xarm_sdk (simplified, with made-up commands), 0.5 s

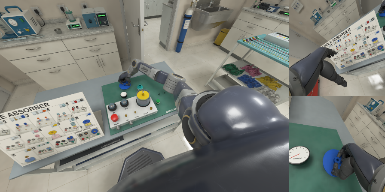R 663 -175 19, -9 10 -99, 74 67 0, 9, tips 18 29 106, 18 63 108, 6 44 70, -10 40 62, -21 39 56. L 319 370 309, 0 0 -100, -100 0 0, 96, tips 15 12 123, 21 -106 124, 4 -106 125, -13 -107 122, -28 -104 102. Base. Head -30 54. Camera 97 -36 630, 51 -30 -81, -50 -86 0
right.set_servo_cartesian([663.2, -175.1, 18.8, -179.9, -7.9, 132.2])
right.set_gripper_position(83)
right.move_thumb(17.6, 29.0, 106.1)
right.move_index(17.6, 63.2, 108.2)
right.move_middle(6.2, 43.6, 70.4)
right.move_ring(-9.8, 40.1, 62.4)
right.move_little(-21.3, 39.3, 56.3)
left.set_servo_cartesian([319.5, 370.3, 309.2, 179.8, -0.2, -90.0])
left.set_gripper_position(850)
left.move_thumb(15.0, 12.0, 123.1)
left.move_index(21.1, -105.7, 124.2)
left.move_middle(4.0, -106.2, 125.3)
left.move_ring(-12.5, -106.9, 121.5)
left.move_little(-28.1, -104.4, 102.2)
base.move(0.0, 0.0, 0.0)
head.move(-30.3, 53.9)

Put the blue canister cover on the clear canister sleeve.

right.set_servo_cartesian([608.6, -186.4, 105.5, -179.9, -7.9, 132.1])
right.set_gripper_position(0)
right.move_thumb(17.4, 31.5, 105.0)
right.move_index(18.0, 59.0, 106.6)
right.move_middle(6.3, 43.7, 64.5)
right.move_ring(-9.7, 41.1, 57.9)
right.move_little(-21.0, 41.4, 52.3)
left.set_servo_cartesian([319.4, 370.5, 309.1, 179.8, -0.1, -90.0])
